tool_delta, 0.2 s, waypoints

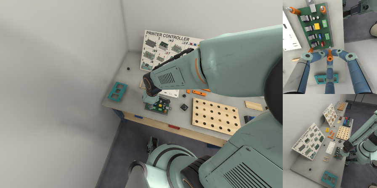R 52 560 221, -1 100 0, -83 -1 -56, 10, tips 0 -13 146, 12 6 146, -11 6 146. Base. Camera 669, 0 89 45, 100 0 0

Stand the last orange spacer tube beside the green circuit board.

R500500505501500500490t500508496i490493495m510495494 B500500500
